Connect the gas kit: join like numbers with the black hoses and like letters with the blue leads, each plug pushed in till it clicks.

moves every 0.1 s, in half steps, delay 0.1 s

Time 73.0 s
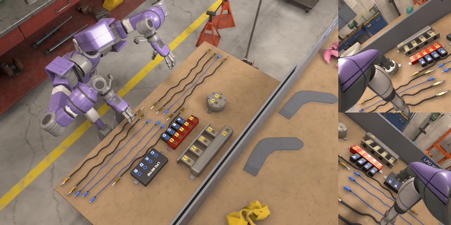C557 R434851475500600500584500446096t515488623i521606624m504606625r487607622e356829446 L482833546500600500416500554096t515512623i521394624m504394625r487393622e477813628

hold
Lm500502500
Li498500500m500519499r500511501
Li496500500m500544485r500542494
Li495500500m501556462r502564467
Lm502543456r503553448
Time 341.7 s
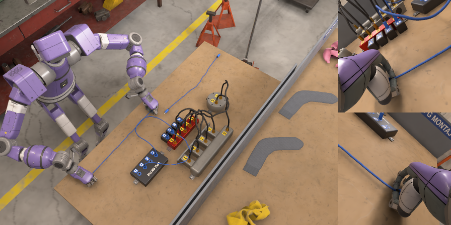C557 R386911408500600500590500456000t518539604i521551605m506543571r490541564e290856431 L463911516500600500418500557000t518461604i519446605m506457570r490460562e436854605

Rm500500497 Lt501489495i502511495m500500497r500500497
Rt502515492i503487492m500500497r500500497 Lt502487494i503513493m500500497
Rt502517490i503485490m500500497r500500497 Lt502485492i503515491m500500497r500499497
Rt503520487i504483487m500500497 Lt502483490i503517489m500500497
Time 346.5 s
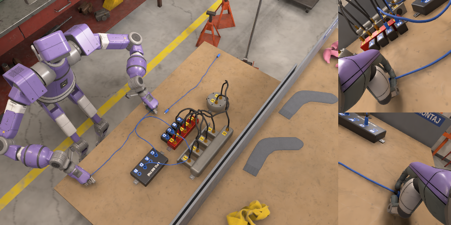C557 R385910410510599513580500441009t517530606i518564608m506544574r490540566e286856432 L463910516500600500418500557000t517461604i519446607m506455563r490458556e437853605

hold
hold
Rt500505500i500495500
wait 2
Ri500495500
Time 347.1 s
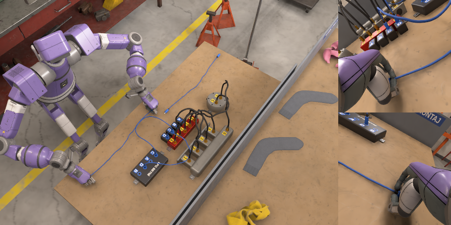C557 R385910410510599513581500441005t517533606i518561608m506544574r490540566e287856432 L463910516500600500418500557000t517461604i519446607m506455563r490458556e437853605

Ri500495500
Rt500501500
Rt500502500i500495500
Rt500503501i501495500
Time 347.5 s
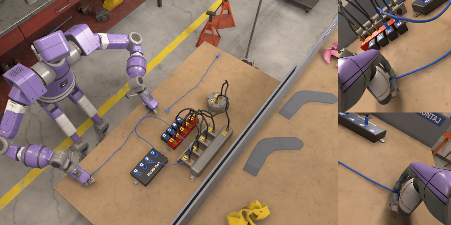C557 R385910410510599513581500441000t517535606i519556608m506544574r490540566e287856432 L463910516500600500418500557000t517461604i519446607m506455563r490458556e437853605

Rt500499500i500499499
Rt501508496i502492495m500500499r500500499
Rt502516491i503486490m500500497r500500497
Rt503521487i504481487
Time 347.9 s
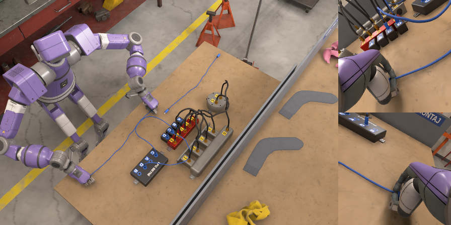C557 R385910410510599513581500441000t517536606i519554608m506544574r490540566e287856432 L463910516500600500418500557000t517461604i519446607m506455563r490458556e437853605

Rm500500497r500500497
Rm500500497r500500497
Rm500500497
Rm500500497r500500497
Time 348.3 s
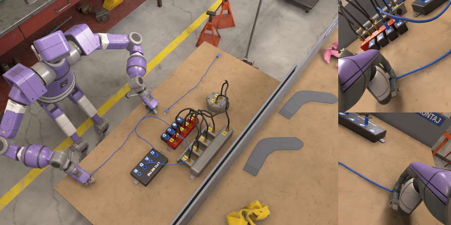C557 R385910410510599513581500441000t517538606i519552607m507544570r490540562e287856432 L463910516500600500418500557000t517461604i519446607m506455563r490458556e437853605

Rt503519487i504482487m500500497r500501497
hold
R500498500m500500497r500501497
R500494500
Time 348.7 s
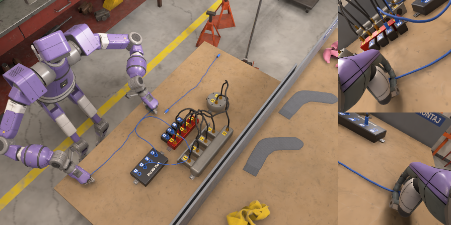C557 R385910410510599513581500441000t518538606i519552607m507544566r490541558e287856432 L463910516500600500418500557000t517461604i519446607m506455563r490458556e437853605

hold
Rt503520487m500501498r500501499
Rt502516490i503485490m500501498
Rt501512494i502489494m500501498r500501499
Rt501510494i502490494r500501499
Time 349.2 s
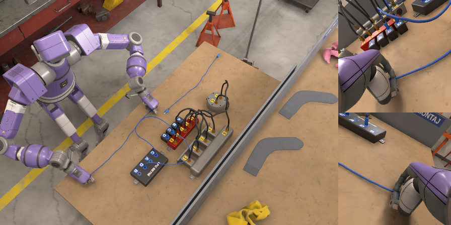C557 R385909410510599513581500441000t517538606i519553607m507545563r490542556e286856432 L463910516500600500418500557000t517461604i519446607m506455563r490458556e437853605

R500498500 L500498500498500502500
R500494500502502500500t502511494 L500494500496498504500
R500490502504506496500 L498490500492496506500
R500486506506510492500 L496486500486492509500
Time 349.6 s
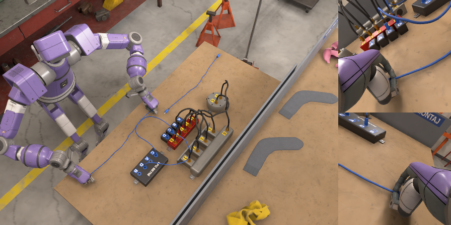C557 R385909410510599514580500440000t517537606i519553608m507545562r490543555e286856432 L463909515498600498417499556000t517461604i519446607m506455563r490458556e437853606

R500484508510512490500 L494482502477490513500
R500482508515516489500e486488499 L494478502473488515500
R504478510517518485500 L496478502471488517500
R505478512519518481500 L498478500469488517500
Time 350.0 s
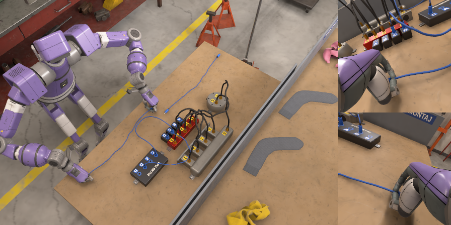C557 R385905412519596520574499433000t517537606i519553608m507545562r490543555e284854432 L462906515490598483414500550000t517461604i519446607m506455563r490458556e435850611

R509476514519518479500 L498474498467488517500
R513474517521518477500 L498472498467488517500
R519472517521516477500 L500470496467490517500
R525468519519514475500 L504468492467492515500
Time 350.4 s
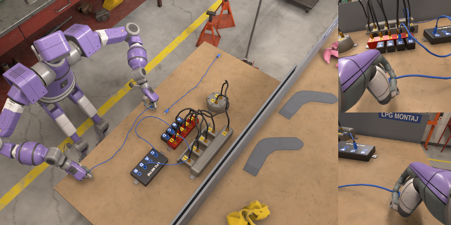C557 R388899415536588529564499423000t517537606i519553608m507545562r490543555e280854434 L461900514481589459409500542000t517461604i519446607m506455563r490458556e433844617

R535464524519512475500 L513466489469494515500
R545464528519506475500 L519464485469496515500
R557462525517502475500 L525462481471498513500
R567464523517500475500 L531464475474502511500
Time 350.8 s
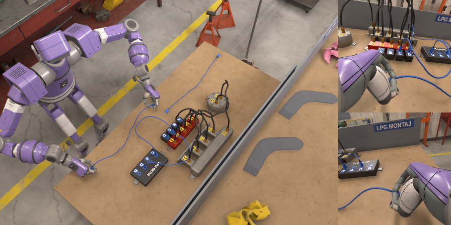C557 R396891421554575538557500418000t517537606i519553608m507545562r490543555e281858436 L463892511474575439408499538000t517461604i519446607m506455563r490458556e432841620

R575470519517500477500 L539470470474502511500
R584478512515498479500 L548476464476502509500
R588484504513498481500 L554484460480502509500
R592492498511498484500t502512493i503488493r500500501 L558490454482500507500e524522451
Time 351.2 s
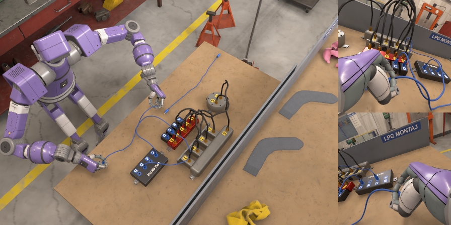C557 R413884425566559547558500418000t517537606i519553608m507545562r490543555e294868437 L471884504468559426408499539000t517461604i519446607m506455563r490458556e434842616

R592500494509498486500t502515492i503486491 L560498453484500507500
R595506488509500486500t503517490i504485489 L562504451486500505500
R591516482506502490500t503519488i504483487 L560516451490500504500
R589522476504500492500t503521487i504481486 L560524449492500504500
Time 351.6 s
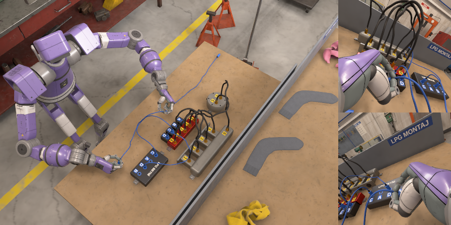C557 R433883424571548552559500419000t517538606i519552608m507545562r490543556e313873439 L484883493464548420408499540000t517461604i519446607m506455563r490458556e438851604

R583526474504500492500t504522485i505480484 L556526450492500504500
R571526475504502494500 L550526456494500502500
R555522480 L540520466496498502500
R537516486500502498500 L527514477
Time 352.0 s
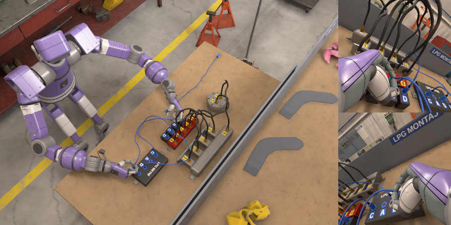C557 R451888420573541554560500420000t517538606i519553608m507545562r490543556e332872441 L496888483462542417409499541000t517461604i519446607m506455563r490458556e439861585

R520508491 L515510489498498500500
R508504494 L506504494
hold
hold
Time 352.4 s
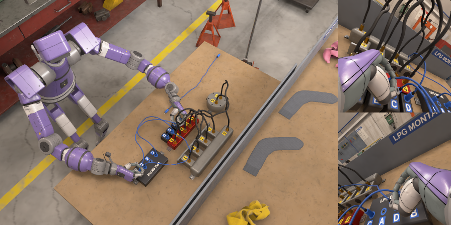C557 R457890418574541554559500419000t517538606i519552608m507545562r490543556e339871442 L500890479463540416409499540000t517461604i519446607m506455563r490458556e439863577

Rt503520487i504481486
R500502500504502502500t503519488i504482487 L498502500502498502500
R500504498510504504500 L498504500506496510500
R502504496512506507500 L496504500507494514500
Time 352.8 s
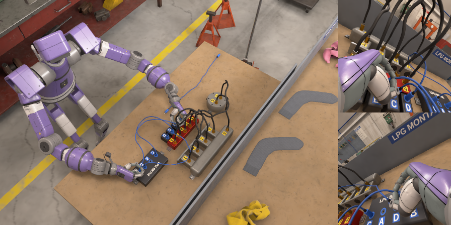C557 R457890418574540554558502419000t517538606i519553608m507545562r490543556e339871442 L500890479463540416408497539000t517461604i519446607m506455563r490458556e439863578

R502506496512508509500e502492492 L496506500507494514500
R502506498510506506500 L498504500505494512500
hold
hold
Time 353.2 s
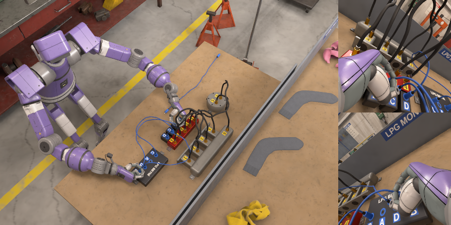C557 R457891417575540554554511417000t517538606i519553608m507545562r490543556e339870441 L499891479463540416407487535000t517461604i519446607m506455563r490458556e441860579

hold
hold
R502502500502500502500 L502502502504496508500
R502506500504502502500 L506504502507494516500e514478501
R500508500 L506506500505494514500
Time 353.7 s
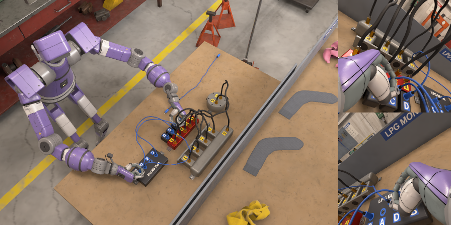C557 R458891417574540554554512417000t517538606i519553608m507545562r490543556e340869441 L499891479463540416407484534000t517461604i519446607m506455563r490458556e441859580

R498510500 L502510500
R500508500 L500508500
R498506498 L500506502
R492502494 L504502508
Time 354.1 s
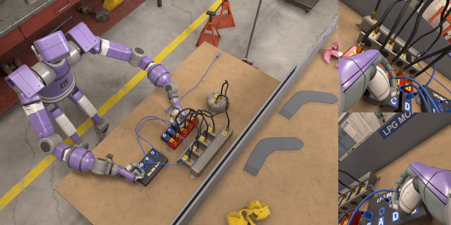C557 R458893417575539554553513416000t517538606i519553608m507545562r490543556e340870442 L500893479462540416408477531000t517461604i519446607m506455563r490458556e443858579

R484500489 L505500514
R481500487t504521486i505480485 L507500518
R484502489t504522485i505479484 L507504516
R492508496 L506508510
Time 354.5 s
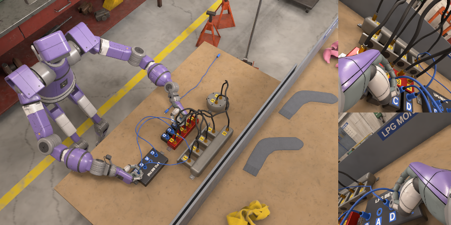C557 R455892415575539554553513416000t517538606i519553608m507545562r490543556e338870441 L501892481462540416408478531000t517461604i519446607m506455563r490458556e443858580

R498512498 L502514504
hold
hold
hold
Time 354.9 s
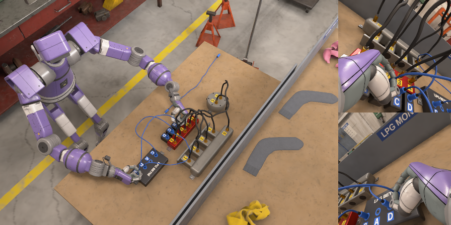C557 R454893415575539554553512416000t517538606i519553608m507545562r490543556e338870441 L501892482463539416407478531000t517461604i520446607m506455563r490458556e442858580

hold
hold
hold
hold
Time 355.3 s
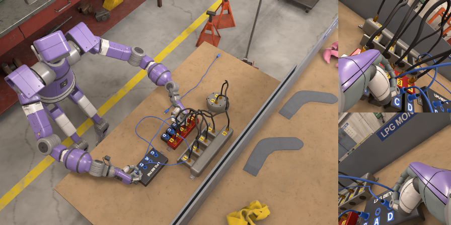C557 R455893415575539554553512416000t517538606i519553608m507545562r490543556e338870441 L501892482463539416407478531000t517461604i520446607m506455563r490458556e442858580

hold
hold
hold
hold
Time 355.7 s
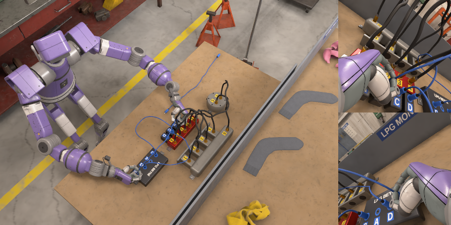C557 R455893415575539554553513416000t517538606i519553608m507545562r490543556e338870441 L501892482463539416407478531000t517461604i520446607m506455563r490458556e442858580

hold
L498504504
L498496504
L500490502
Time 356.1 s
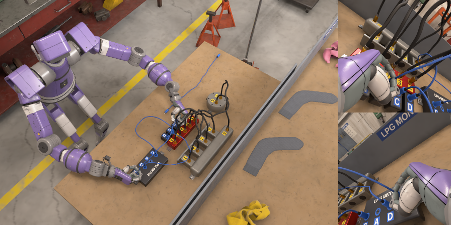C557 R455893415575539554553513416000t517538606i519553608m507545562r490543556e338870441 L501892482462540416408478531000t517461604i520446607m506455563r490458556e443858581

L500482498t503483490i503517488m500499499r500499500
L500488498i504518488
hold
Lt504482489i504519487
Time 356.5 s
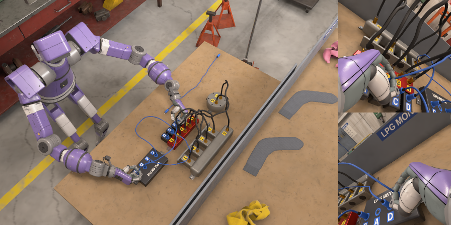C557 R455893415575539554553513416000t517538606i519553608m507545562r490543556e338870441 L501890482462540416408478531000t516461604i519446607m506455562r490457556e443856582

Lt504481489i504519486
Lt505481488
Li505520485
Lt505480487
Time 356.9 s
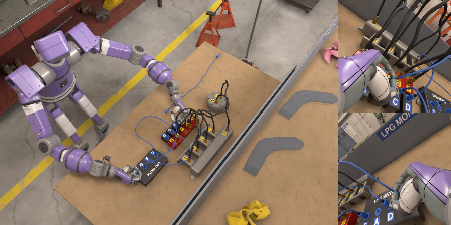C557 R455893415575539554553513416000t517538606i519553608m507545562r490543556e338870441 L501890482462540416408478531000t516460604i519446608m506455562r490457556e443856582

hold
R498508500
R496516502
R494526504
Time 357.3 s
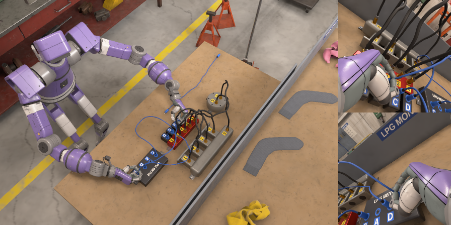C557 R455893415575539554553513416000t517538606i519553608m507545562r490543556e338870441 L501890482462540416408478531000t516460604i519446608m506455562r490457556e443856582

R494534504
R494540504
R494538504
R494536504
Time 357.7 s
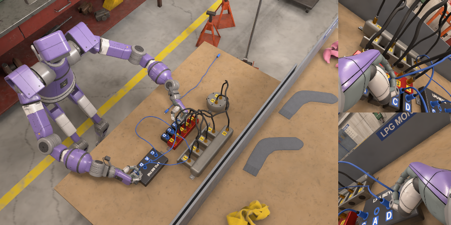C557 R454894415576538553553511416000t517538605i519552608m507545562r490543556e338871442 L501889483462540416408478531000t516460604i519446608m506455562r490457556e443856582

R496524502
R500508502
R500504500
R500504500
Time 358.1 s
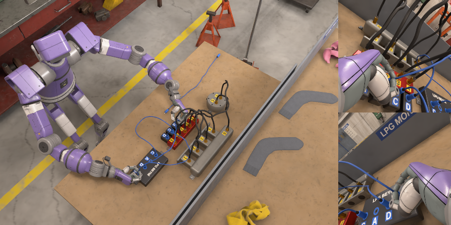C557 R454894415575539553553512416000t517538605i519552608m507545562r490543556e338871441 L501890483462540416408477531000t516460604i519446608m506455562r490457556e443856582

hold
hold
hold
R500502500498500500500
R500502500496500498500t503517489i504485488m500499502r500499501
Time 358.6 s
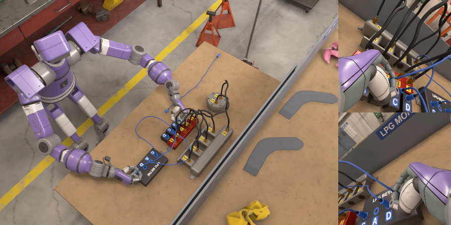C557 R454894414575539554553512416000t517538606i519553608m507545562r490543556e338871441 L501890482462540416408478531000t516460604i519446608m506455562r490457556e443856582

R500502500492500496500t501504498i500499496m500498507r500499505
R500502500490500494500t500491500i498513499m500498509r500497509
R496500498488500493500t500487502i498515500r500498508
R492496496490500494500t500485503i498516501
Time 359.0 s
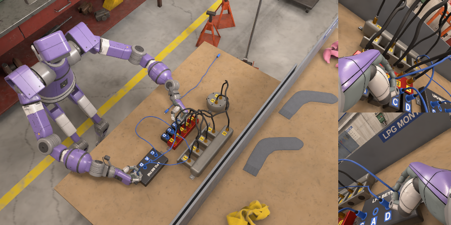C557 R454894414576539551554505416001t517535605i518559607m507543570r490541562e337872442 L501890482462540416408478531000t516460604i519446608m506455562r490457556e443856582

R480490493492498496500t500492501i499507501m499501504r500500502 L498502498
R464486492496496498500t500499499i500501500 L498502496500502498500
R446482500498492500500t500502499i500497500 L495502488
R435484515500490500500m500500501 L493504482498502498500
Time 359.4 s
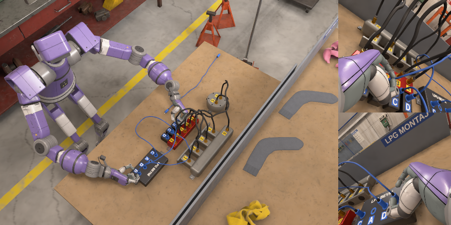C557 R449892413576540551555500417016t517525607i517569608m506544574r490540566e332873441 L501890482462540417408478532000t516460604i519446608m506455562r490457556e443856581

R438488535500488500500t500501500e428500489 L495504482498500496500
R448494552500486500500t500501500 L497504488
R459500566500484500500 L498502494
R469506571500486500500
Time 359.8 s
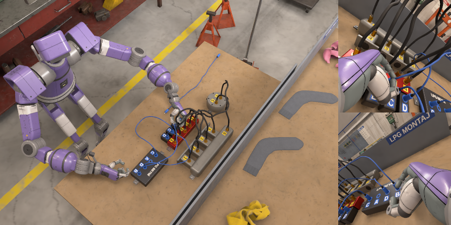C557 R436890421571541557563500422014t517527607i517567608m506543574r490540566e317873439 L500890478463540416407480532000t516460604i519446608m506455562r490457556e443857579

R477506557500488500500
R486504541500492500500
R493500520
R498500506502498500500
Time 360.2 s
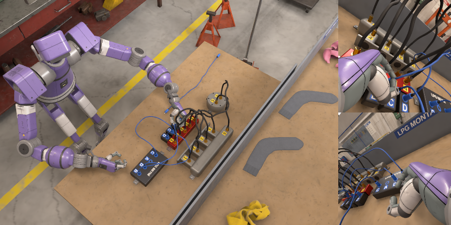C557 R431891433567541562568499427014t517527607i517567608m506543574r490540566e310875440 L500891478463540416407480532000t516460604i519446608m506455562r490457556e443857579

hold
L500500500500502500500
hold
hold
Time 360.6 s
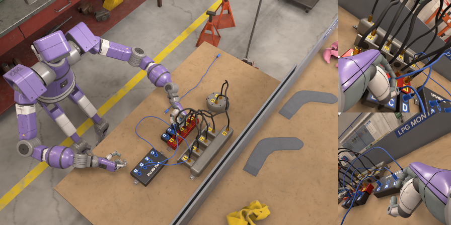C557 R431891433567540562568500427014t517527607i517567608m506543574r490540566e310875440 L500891478462540417408480533000t516460604i519446608m506455562r490457556e443857579

L500506500496500500500
L500510502492500500500
L500514502
L500510502498500500500
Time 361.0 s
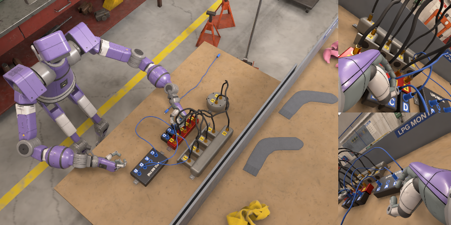C557 R431891433567540563568500427014t517527607i517567608m506543574r490540566e310875440 L500892479462537415408481533000t516460604i519446608m506455562r490457556e442859578

L500508500
L500506502
L504504510
L509500518
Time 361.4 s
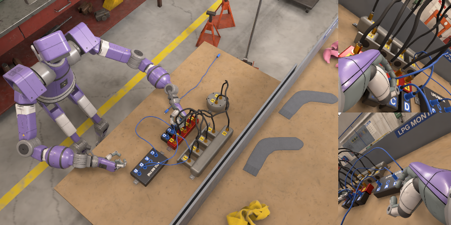C557 R431891433567540562568500427014t517527607i517567608m506543574r490540566e310875440 L500893479462537415408482534000t517460604i519446608m506455562r490457556e441861577

L509500522
L509504520
L505508512
L500512504
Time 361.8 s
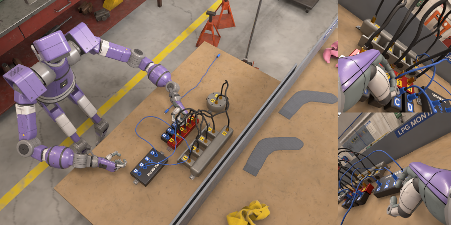C557 R431891433567540562568500427014t517527607i517567608m506543574r490540566e310875440 L502892482462537415408482534000t517460604i519446608m506455562r490457556e441860579

hold
hold
hold
hold
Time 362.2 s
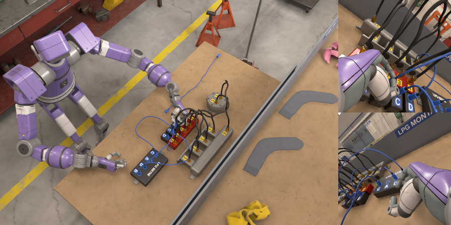C557 R431891433567540562568500427014t517527607i517567608m506543574r490540566e310875440 L501893482462537415408482534000t517460604i519446608m506455562r490457556e441861579

hold
hold
hold
hold
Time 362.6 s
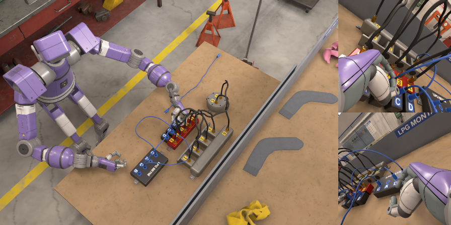C557 R431891433567540563568500427014t517527607i517567608m506543574r490540566e310875440 L501893482462537415408482534000t517460604i519446608m506455562r490457556e441861579

hold
hold
hold
hold
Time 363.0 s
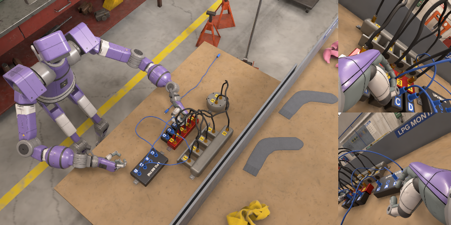C557 R431891433567540562568500427014t517527607i517567608m506543574r490540566e310875440 L501893482462537415408482534000t517460604i519446608m506455562r490457556e441861579

hold
hold
hold
hold
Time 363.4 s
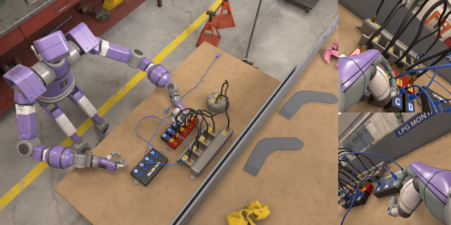C557 R431891433567540562568500427014t517527607i517567608m506543574r490540566e310875440 L501893482462537415408482534000t517460604i519446608m506455562r490457556e441861579

hold
hold
hold
hold
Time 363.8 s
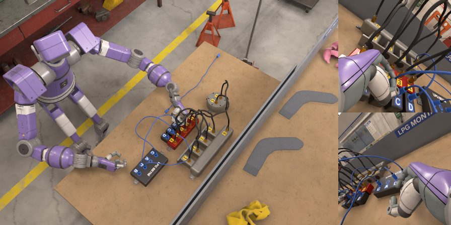C557 R431891433567540562568500427014t517527607i517567608m506543574r490540566e310875440 L501893482462537415408482534000t517460604i519446608m506455562r490457556e441861579

L500518504
L498528506
L496538508
L496544508
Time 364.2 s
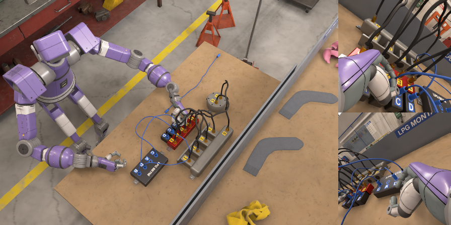C557 R431891433567540562568500427014t517527607i517567608m506543574r490540566e310875440 L501894482462536415407483534000t517460604i519447608m506455562r490457556e440861578

hold
hold
L500522506
L502508504
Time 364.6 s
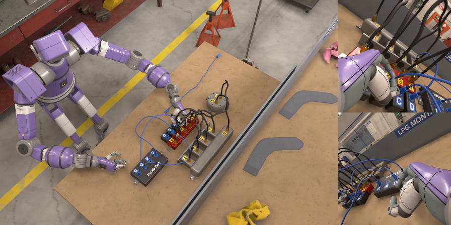C557 R431891433567540562568500427014t517527607i517567608m506543574r490540566e310875440 L501894482462536415407483534000t517461604i519447607m506455562r490457556e440862578

L502504504
hold
hold
hold
Rt500499500i500501500 L502504504500500498500t504480488m500500501
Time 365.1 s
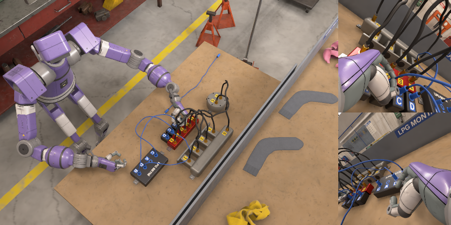C557 R431891433567540562568500427014t517527607i517567608m506543574r490540566e310875440 L501894482462537415408482534000t517461604i519447608m506455562r490457556e440862578

L502502504498500496500t503487493i503512491m500501503r500501502
L502504504496500492500t501501500i500498497m500503505r500503506
L502504504497500488500t501512502i499487500m500501507r500502506
R498498500 L502502504495500484500t500514502i498485500r500503507
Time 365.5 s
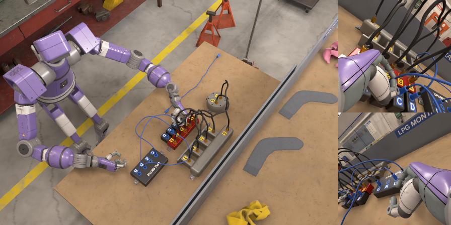C557 R431891433567540562568500427015t517526607i517568608m506543574r490540566e310875440 L501894482463537415407486534000t517461605i519446608m506456565r490458558e440863578

R496496496 L502500508495500484500t500515502i498485501m500500504r500501506
R490492492498500502500 L503494518497500488500t500506501i499494501m500500505r500500503e495504518
R484488489t500501500i500499500 L505490532498500492500t501500500i500501500r500499503e499496532
R480482491494500506500 L494490550502502494500t500497500
